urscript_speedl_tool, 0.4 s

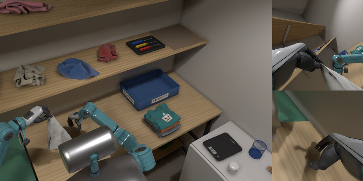R -336 1189 1018, -8 99 -9, -82 -1 58, 48, tips 15 16 124, 21 79 125, 4 79 125. L -388 889 828, 38 73 57, -40 68 -61, 0, tips 12 -45 123, 22 -49 125, 3 -46 124. Base. Camera 1311, 3 65 76, 100 -4 0

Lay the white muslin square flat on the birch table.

speedl(in_tool([0.002, -0.045, 0.008, -0.04, 0.44, 0.14]), a=5) # right
rq_move(125) # right
set_thumb([0.000, 0.000, 0.000]) # right
set_index([0.000, 0.000, 0.000]) # right
set_middle([0.000, 0.000, 0.000]) # right
speedl(in_tool([0.000, 0.000, 0.000, 0.00, 0.00, 0.00]), a=5) # left
rq_move(254) # left
set_thumb([0.000, 0.000, 0.000]) # left
set_index([0.000, 0.000, 0.000]) # left
set_middle([0.000, 0.000, 0.000]) # left
set_base([0.000, 0.000, 0.000])
